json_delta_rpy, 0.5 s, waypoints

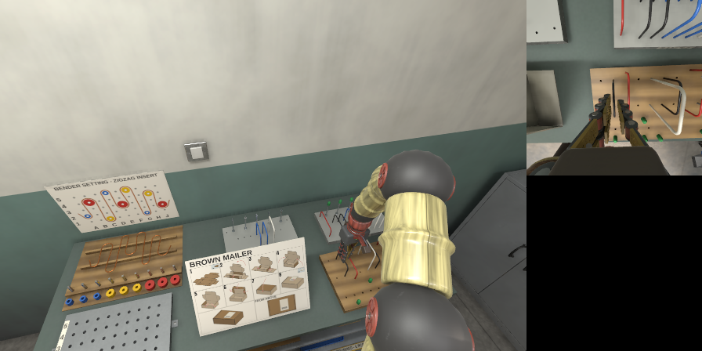R 495 -291 981, 0 0 -100, -1 -100 0, 13. Base. Camera 59 166 1898, 72 -19 -67, -25 -97 0

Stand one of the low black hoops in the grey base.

{"arm": {"position": {"x": 0.0, "y": 0.0, "z": -22.0}, "rotation": {"roll": 0.1, "pitch": -0.2, "yaw": 0.3}}, "base": {"forward": 0.0, "left": -0.4, "turn_left": 0.0}}
